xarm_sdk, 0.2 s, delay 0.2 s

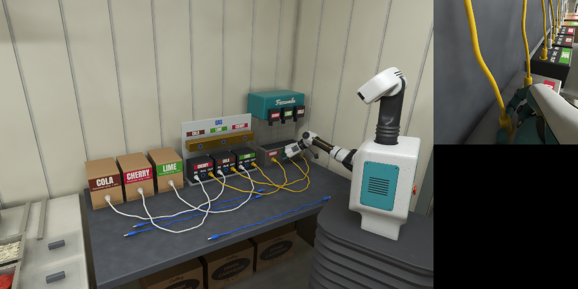R 585 -590 46, 63 -44 -63, 42 89 -20, 8, tips 20 31 107, 20 61 108, 6 45 63, -11 43 55, -22 42 51. Base. Camera -49 1000 753, 56 -75 -35, -80 -60 0
arm.set_servo_cartesian([585.0, -589.8, 45.6, -162.6, 48.3, 167.7])
arm.set_gripper_position(67)
arm.move_thumb(20.0, 30.8, 106.8)
arm.move_index(20.1, 61.4, 108.1)
arm.move_middle(6.2, 45.4, 62.9)
arm.move_ring(-10.6, 43.2, 55.4)
arm.move_little(-22.2, 42.3, 50.6)
base.move(0.0, 0.0, 0.0)

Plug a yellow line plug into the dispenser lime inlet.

arm.set_servo_cartesian([583.0, -588.9, 51.1, -162.7, 48.4, 167.6])
arm.set_gripper_position(102)
arm.move_thumb(19.9, 28.7, 106.0)
arm.move_index(20.4, 64.5, 108.1)
arm.move_middle(6.2, 45.4, 62.2)
arm.move_ring(-10.0, 42.8, 55.6)
arm.move_little(-21.5, 41.6, 51.5)
base.move(-0.2, 0.1, 0.0)
